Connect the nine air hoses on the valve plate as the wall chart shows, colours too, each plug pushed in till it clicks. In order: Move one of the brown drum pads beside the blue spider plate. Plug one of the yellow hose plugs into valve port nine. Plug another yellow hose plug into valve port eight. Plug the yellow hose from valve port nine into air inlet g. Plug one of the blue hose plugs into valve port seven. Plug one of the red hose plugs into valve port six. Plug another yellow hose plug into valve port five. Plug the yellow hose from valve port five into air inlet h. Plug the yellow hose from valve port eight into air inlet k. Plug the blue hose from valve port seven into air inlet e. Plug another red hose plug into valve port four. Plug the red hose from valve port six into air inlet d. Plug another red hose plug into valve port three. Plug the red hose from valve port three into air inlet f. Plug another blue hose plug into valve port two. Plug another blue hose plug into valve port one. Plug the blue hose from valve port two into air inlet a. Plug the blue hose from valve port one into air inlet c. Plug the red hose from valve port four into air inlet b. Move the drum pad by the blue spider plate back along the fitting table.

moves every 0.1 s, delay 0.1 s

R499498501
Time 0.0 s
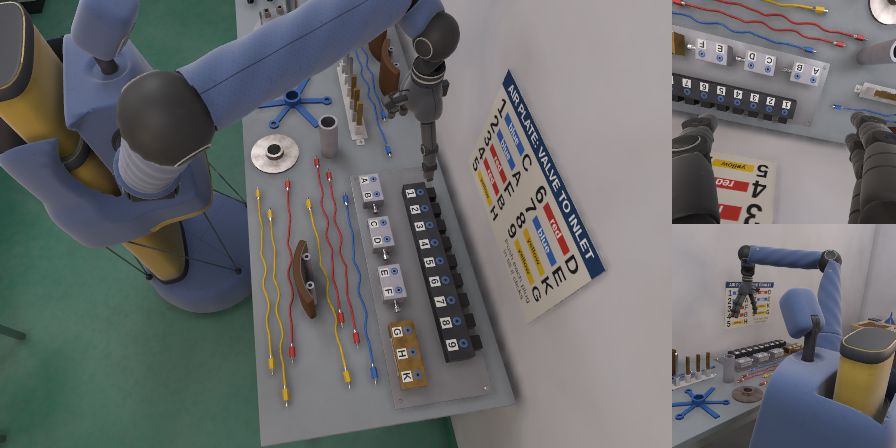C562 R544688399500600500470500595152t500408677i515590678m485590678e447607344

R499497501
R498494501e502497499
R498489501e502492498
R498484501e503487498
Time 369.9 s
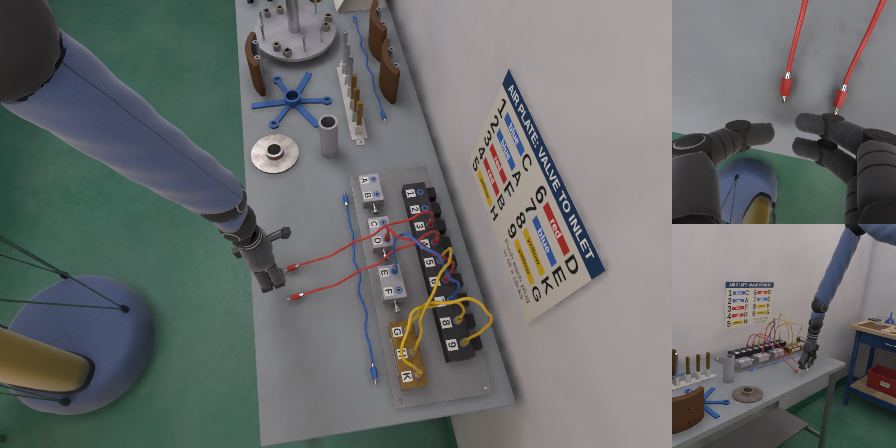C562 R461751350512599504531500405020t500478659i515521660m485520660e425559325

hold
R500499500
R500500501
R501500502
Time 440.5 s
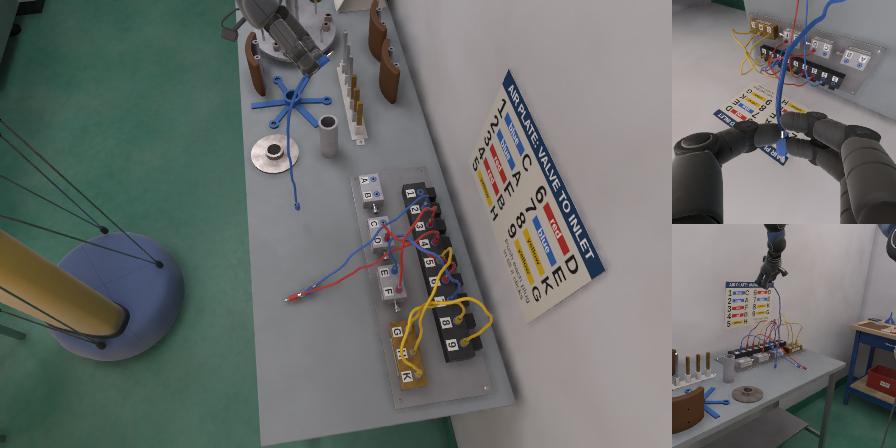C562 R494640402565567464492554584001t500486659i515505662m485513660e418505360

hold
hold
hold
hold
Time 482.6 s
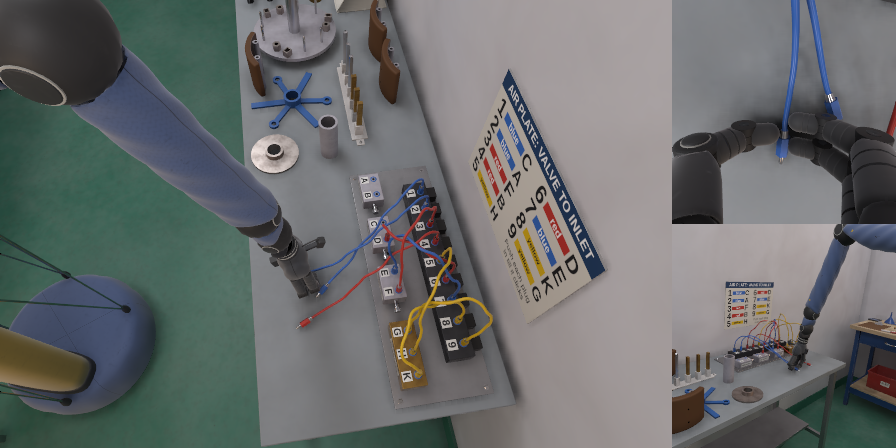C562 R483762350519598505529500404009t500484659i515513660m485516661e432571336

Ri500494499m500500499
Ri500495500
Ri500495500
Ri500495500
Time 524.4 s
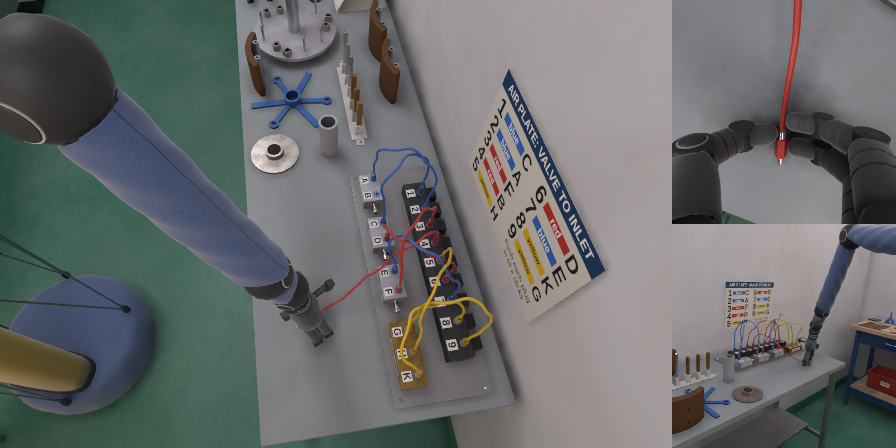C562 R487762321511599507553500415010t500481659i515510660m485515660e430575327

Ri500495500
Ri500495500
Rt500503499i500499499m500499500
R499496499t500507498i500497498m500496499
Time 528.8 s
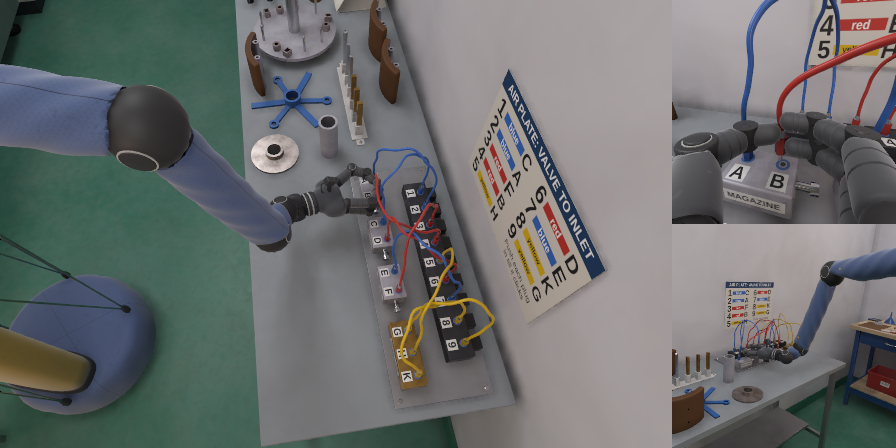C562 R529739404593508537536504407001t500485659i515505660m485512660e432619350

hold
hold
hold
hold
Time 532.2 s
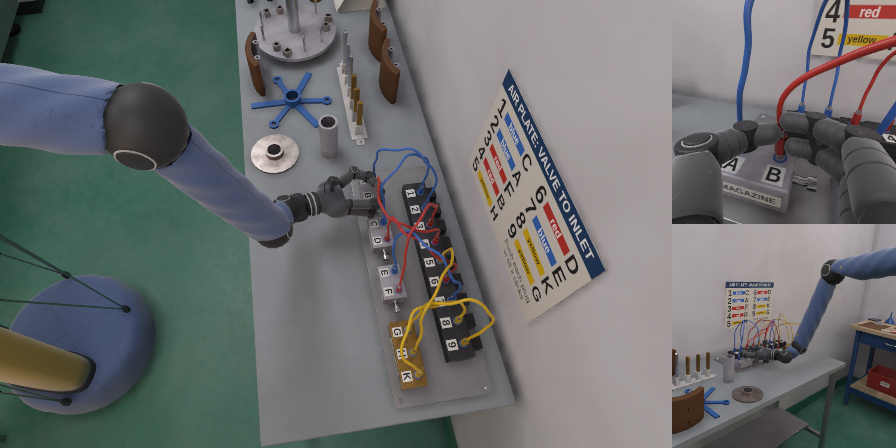C562 R530742404592514536536500407001t500485660i515505660m485512659e432618349

R498502500t500515491i500487493m500489495
R497504499t500519487i500484490m500486492
R497506499499500501500m500485492
R496507499498500502500t500520487i500484490
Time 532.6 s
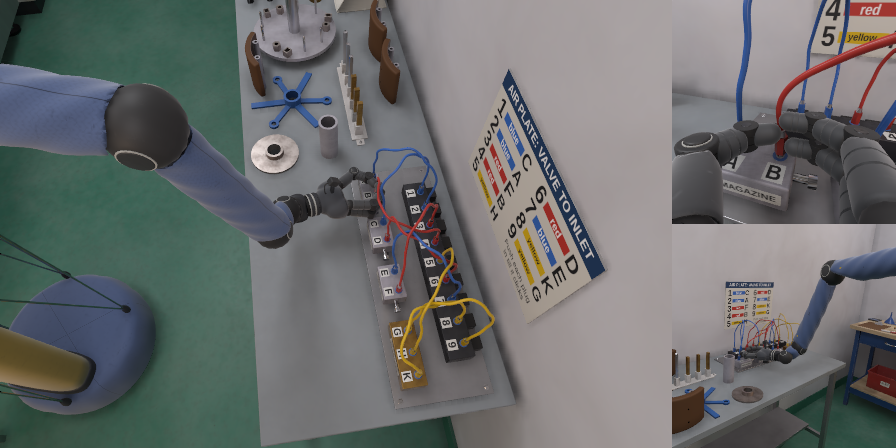C562 R530743404592514536536500407000t500485660i515504660m485512659e432618350

R495509499498500502500
R495510499498500502500
Rt500520486
R496506499m500484491
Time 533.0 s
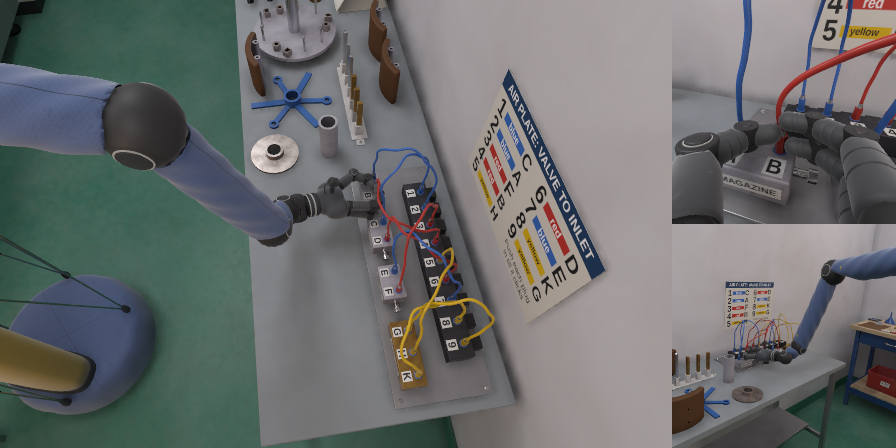C562 R530745404592517535536499407000t500486660i515504660m485512660e432618350

hold
hold
R497501499501499499500
R498497499502499497500
R499496499
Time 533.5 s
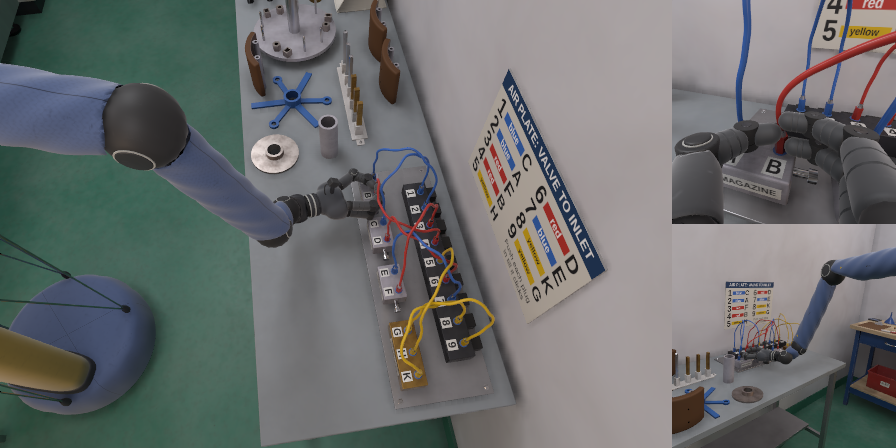C562 R530745404592515536536500407000t500486660i515504661m485512660e432619350

Ri500485490e499503506
R498498499t500514490i500492493m500490494
R498499499t500502497i500506498m500501498
Rt500493500i500516499m500508500
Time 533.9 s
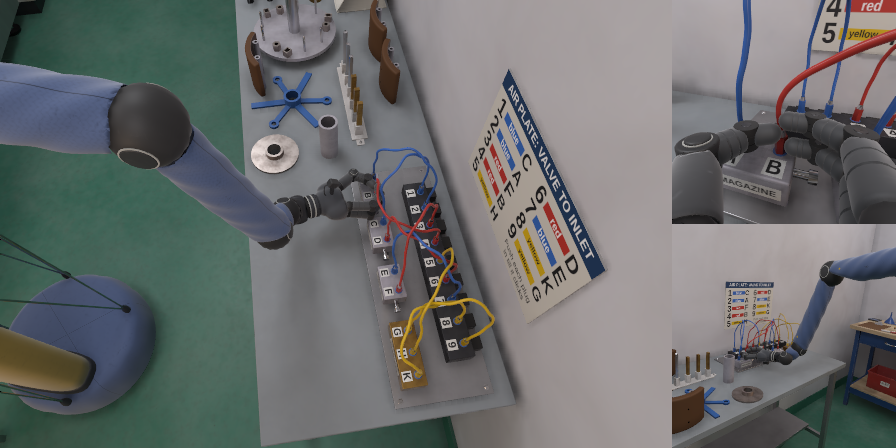C562 R530745404592514536537500407000t500485660i515504660m485512660e432619351

Rt500492500i500516500m500509500
Rt500492500i500514500m500508501
R498498499t500496499i500505501
R493498498t500500499
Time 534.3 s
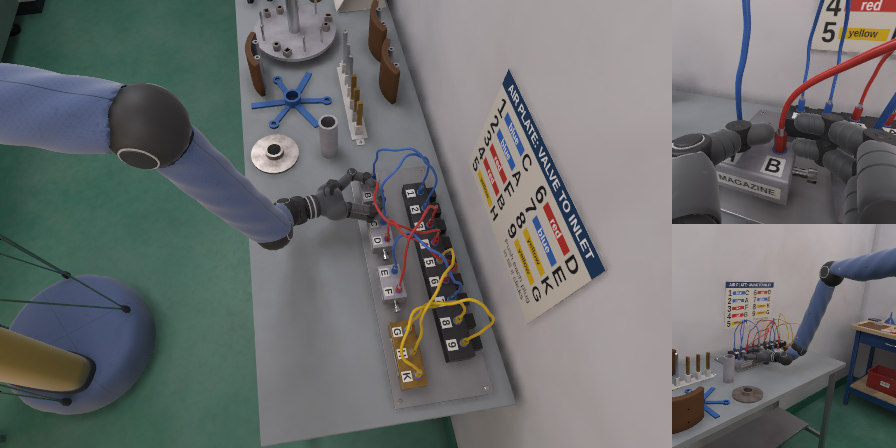C562 R530745404592514536537500407021t500477660i515522660m485520660e432620351

R487497495
R479495491499500502500i500499500
R472492488498500506500
R467486486496500510500
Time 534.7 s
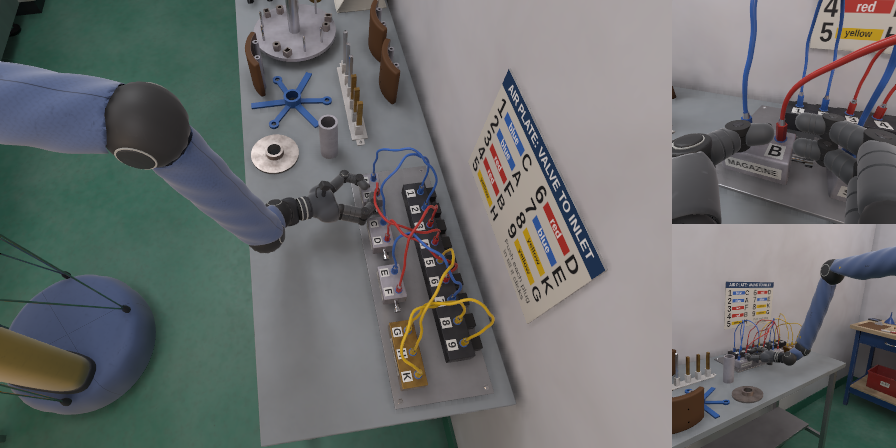C562 R523744401592517536536499407021t500478659i515521660m485521660e432617349

R466482486495500512500
R478487491497499508500
R492494497
hold
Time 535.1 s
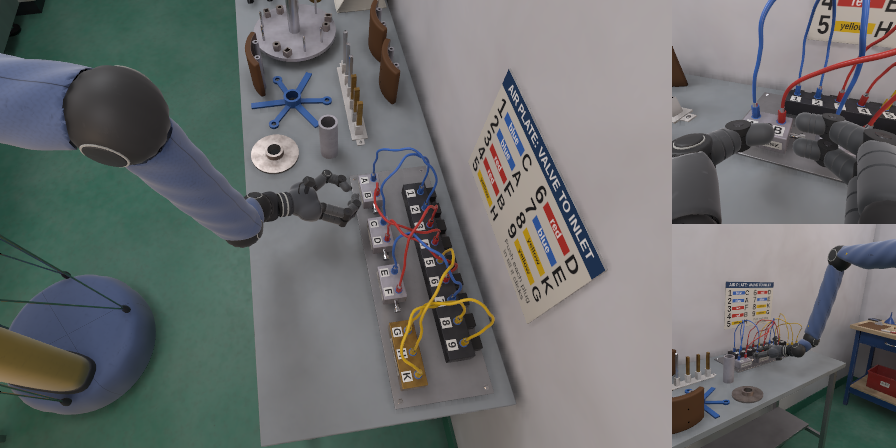C562 R512739397589530535537500407021t500478659i515521660m485521660e433601339

R500499500
hold
hold
hold
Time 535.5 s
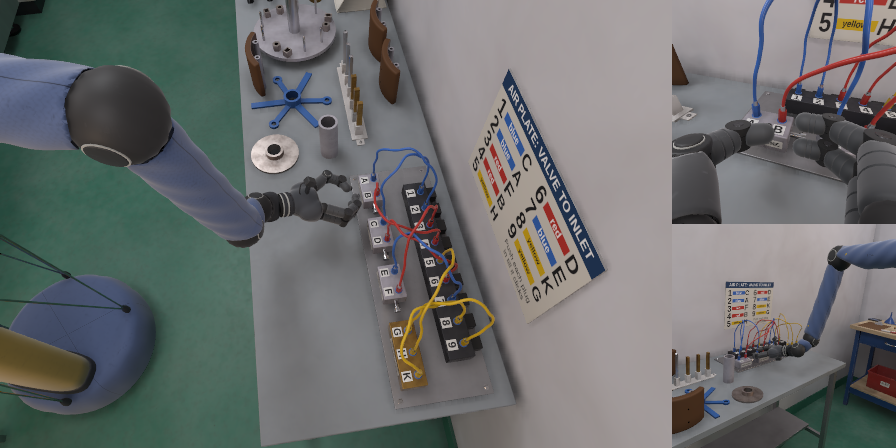C562 R513740397589531535537500407021t500478659i515521660m485521660e433601339

R498497498
hold
hold
hold
R484486500504507503500t500491500i500508500m500508500
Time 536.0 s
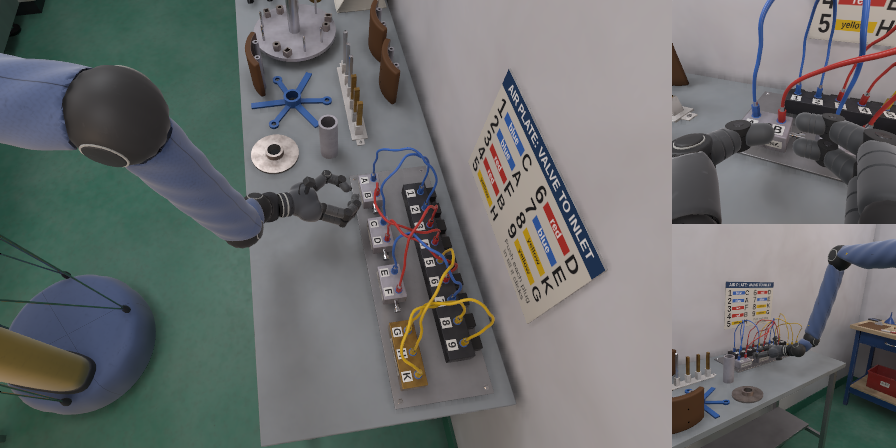C562 R513740397589531535537500407021t500478659i515521660m485521660e433600339

R469473502508514506500
R462468508511516508500m500507500
R460471514513515510500e495478478
R462477518514514510500
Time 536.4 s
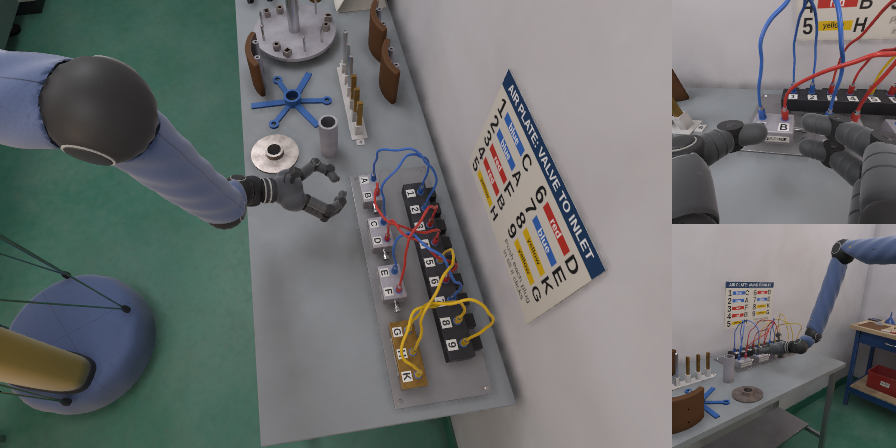C562 R500730399591536522518515403037t500470659i515529660m485529660e432589330

R465481521514513510500
R468483522513511510500e497491493
R470485522512509509500e499495497
R471486521511509508500e500500502
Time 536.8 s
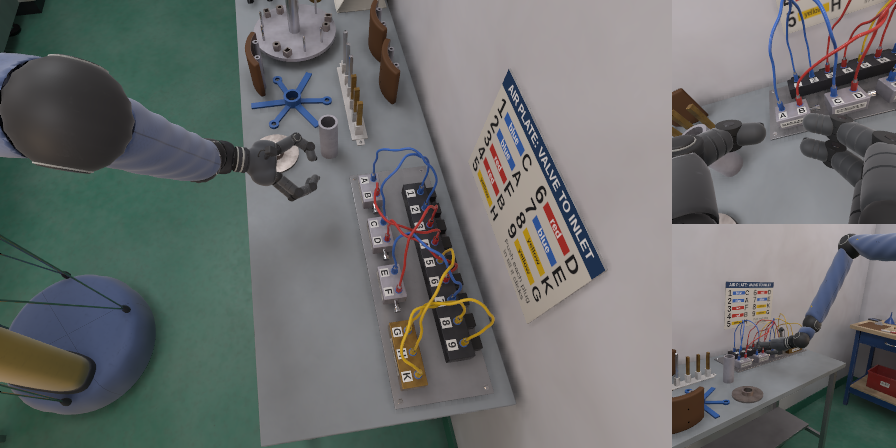C562 R487723407589544515500534406038t500469659i515529660m485529660e431585326

R473487522511509509500e501505504
R475488521510508509500e501507507
R476488522510508509500e502510510
R475489527510508512500
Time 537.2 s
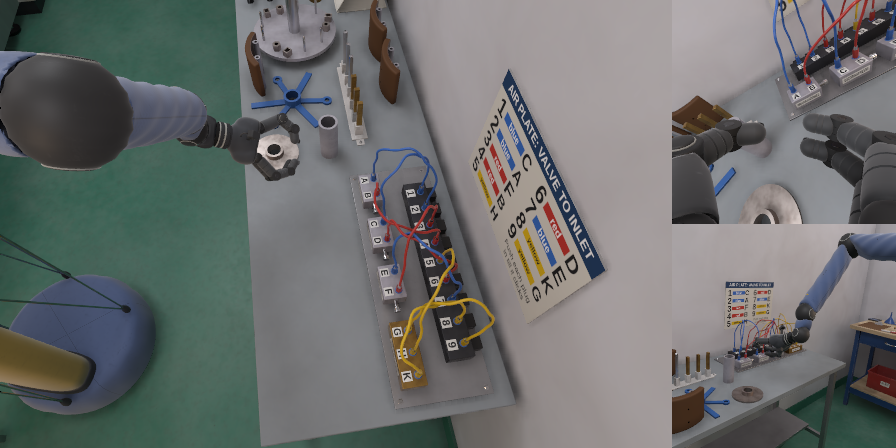C562 R475719417584552513484548414038t500469659i515529660m485529660e431586326

R472487536512509515500
R470487541513510517500
R472488543512509518500
R474490545512508520500
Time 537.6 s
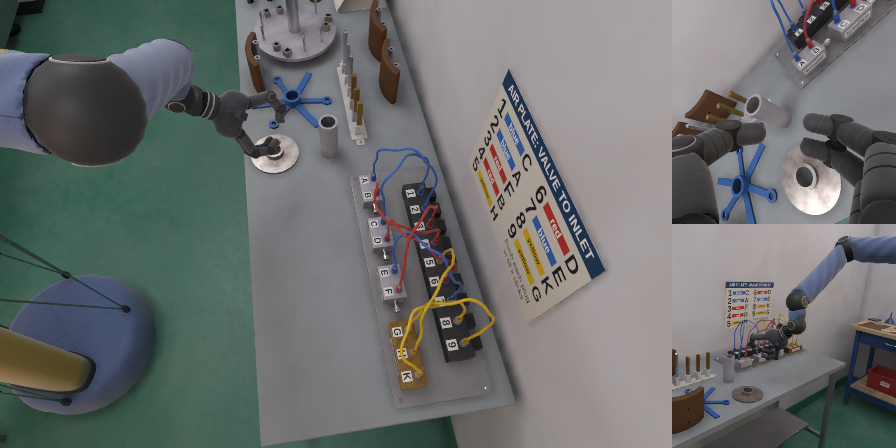C562 R464715432574566515463558427038t500469659i515529660m485529660e432590331

R476491546512507521500
R477491547511506521500
R479492547511505521500
R480493548511505522500
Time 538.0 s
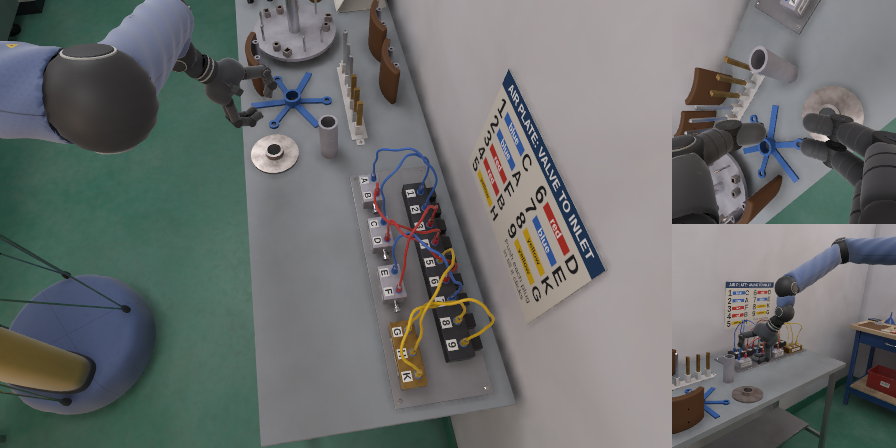C562 R453712452553582521439555443038t500469659i515529660m485529660e433592338

R481494548510506521500
R481495548508507520500
R482496547506508520500
R484496547505510519500
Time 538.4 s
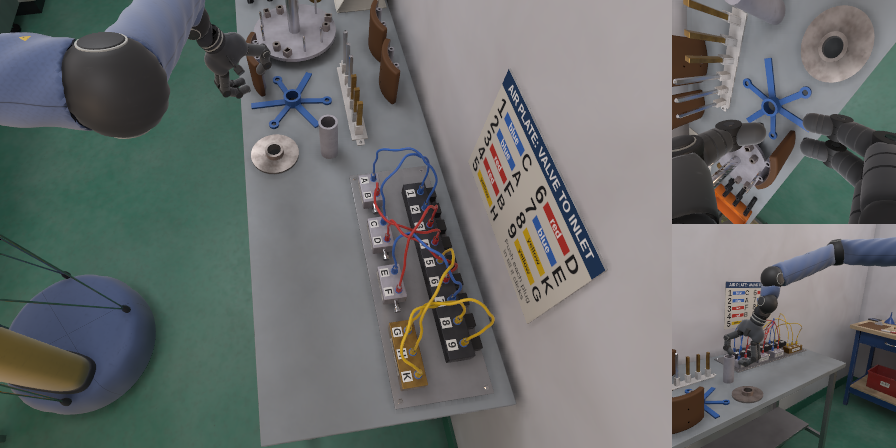C562 R445711474529591530419540457038t500469659i515529660m485529660e434595346

R484497546502511518500
R485498546500511517500
R486500544499511515500e497511547
R488501542499510513500
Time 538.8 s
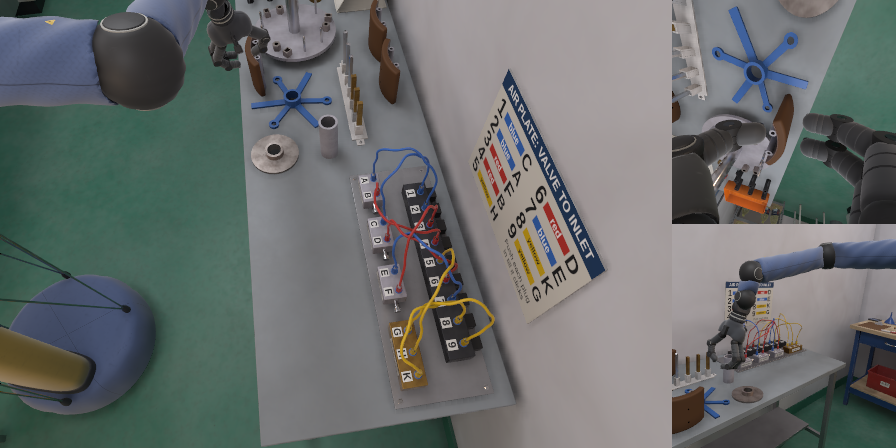C562 R438711495507595530405516473038t500469659i515529660m485529660e434601363

R489500543499509510500
R490502539499506506500
R491505534
R494503524
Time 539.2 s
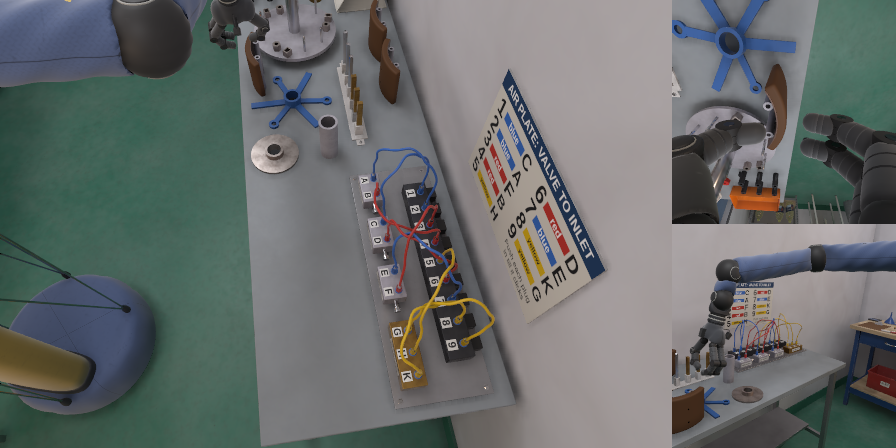C562 R433713515496596528401500485038t500469659i515529660m485529660e431606386

R497500510501500500500
R499498500
R498498498
hold
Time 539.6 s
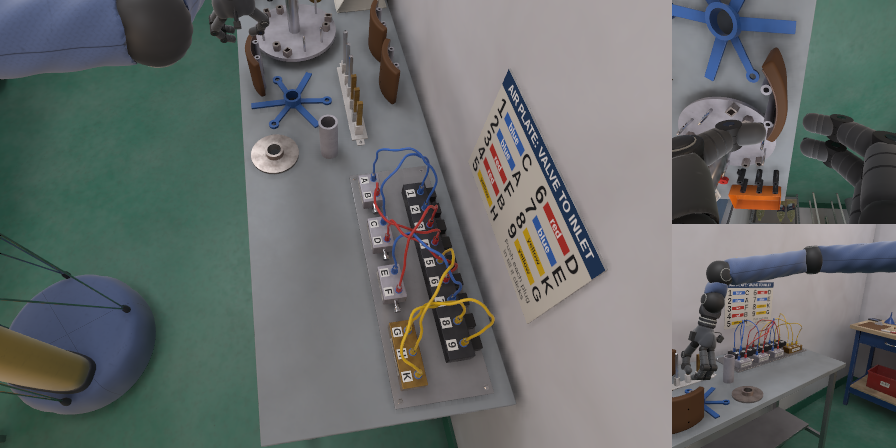C562 R432714520495596529401499485038t500469659i515529660m485529660e431607388

hold
R499499500
R500500500
hold
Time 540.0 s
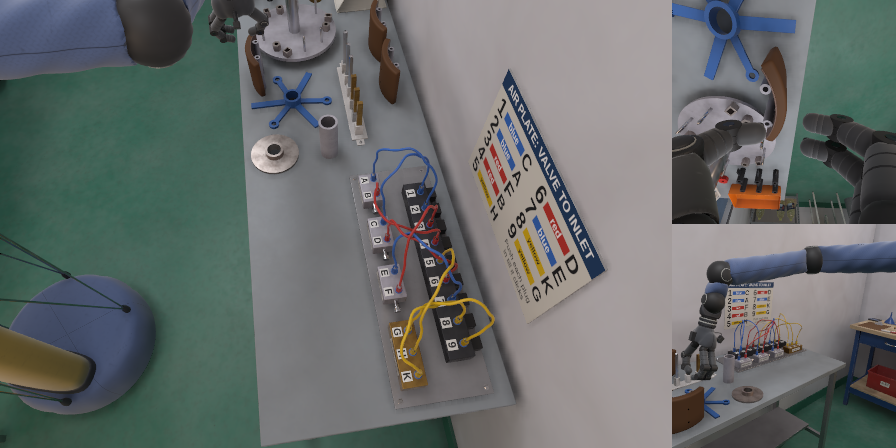C562 R432714520495596529401500485038t500469659i515529660m485529660e431607389

hold
hold
Rt500498503i500503503m500503503
Rt500489511i500516512m500515512
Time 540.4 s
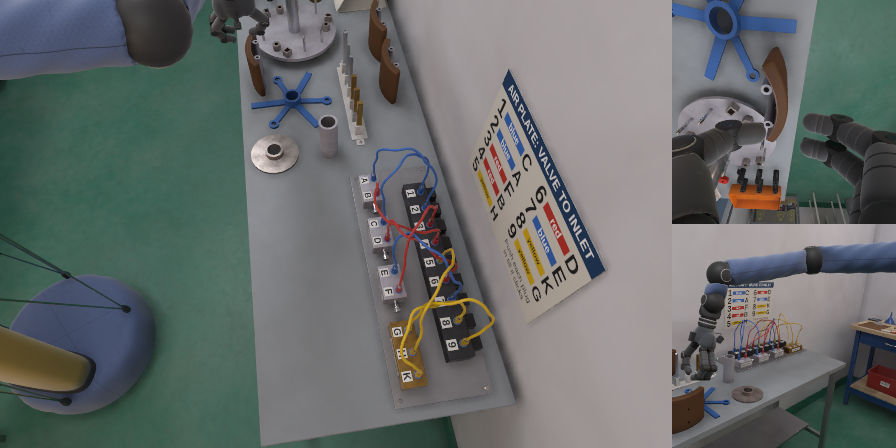C562 R432714520495596529401500485038t500469659i515529660m485529660e431607389

Rt500463520i500538519m500537519
Rt500451516i500546515m500546515
Rt500454506i500539506m500540506
Ri500521500m500522500
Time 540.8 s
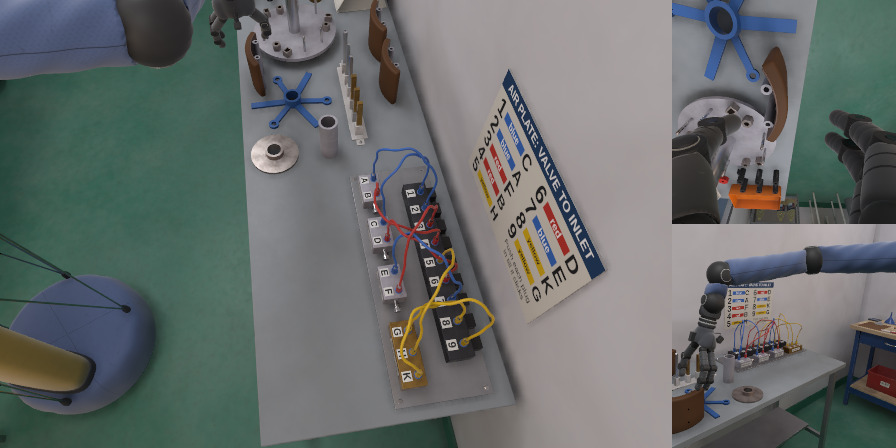C562 R432714520495596529401500485122t500427680i515572680m485571680e431607389

Rt500488497i500513498m500514498
hold
hold
R499505502t500508500i500491500m500490500
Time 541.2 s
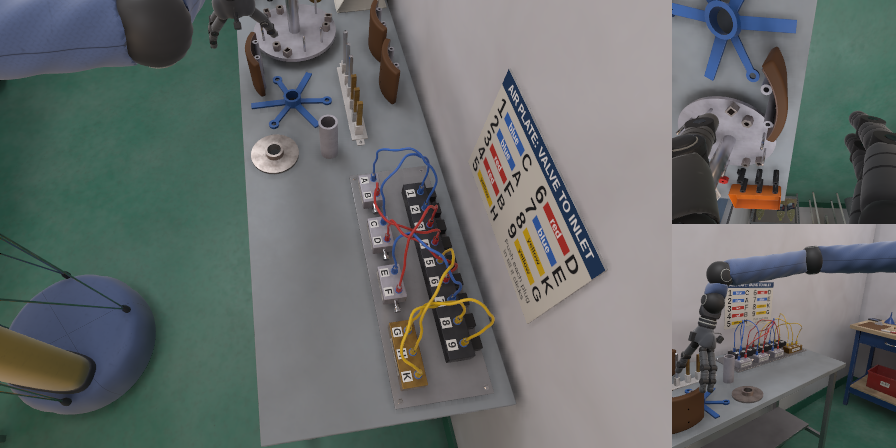C562 R432714520495596529401500485152t500409677i515589678m485590678e431607389

R500512505t500512500i500488500m500487500
R499517507t500512500i500489500m500489500
R498519508t500509499i500490499m500489499
R498520508t500507500i500490500m500489500
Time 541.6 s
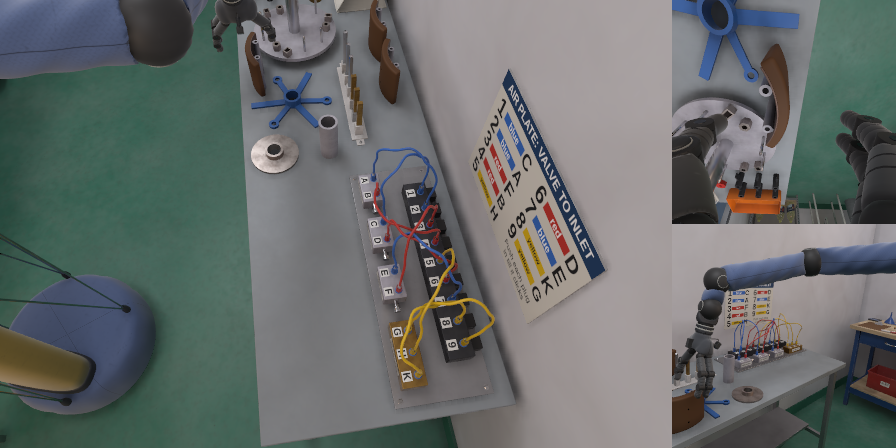C562 R433721523495596529401499485134t500421677i515577679m485577678e430609392

R498520506t500506500i500489500m500488500
R498518504t500506500i500489500m500488500
R498517502t500507500i500489500m500488500
R498515501t500508500i500489500m500488500
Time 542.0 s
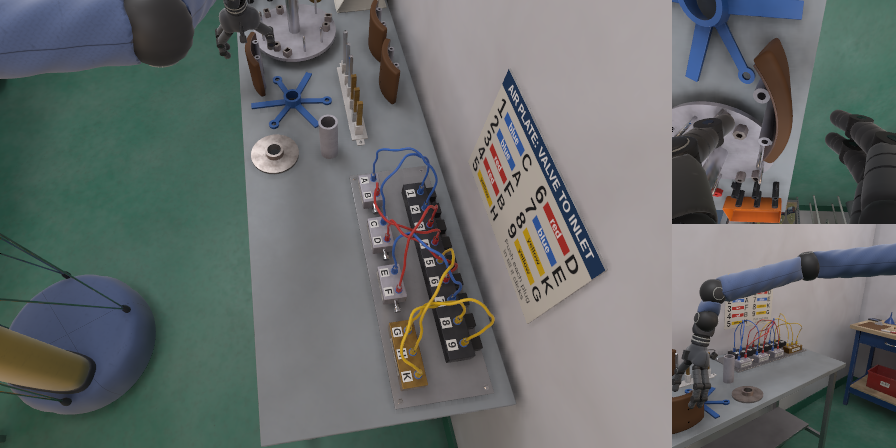C562 R432730525495596529401499485111t500429677i515563678m485562678e428613397

R498512500t500508500i500489500m500488500
R499510498t500509500i500489500m500488500
R499509498t500509500i500488500m500490500
R499506499t500509500i500495500m500495500
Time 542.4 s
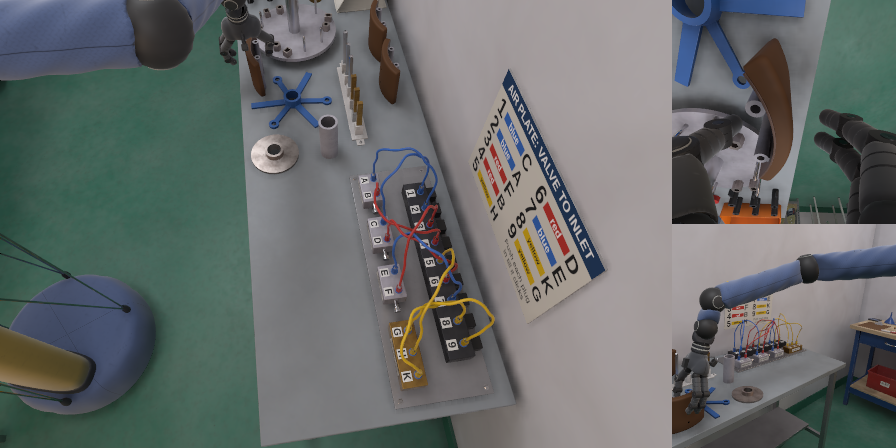C562 R432737526495596529401500485084t500441677i515548678m485547678e427617398

R498504500t500509500i500495500m500497500
Rt500509500m500498500
R499500499t500501500m500497500
Rt500509499i500490499m500490499
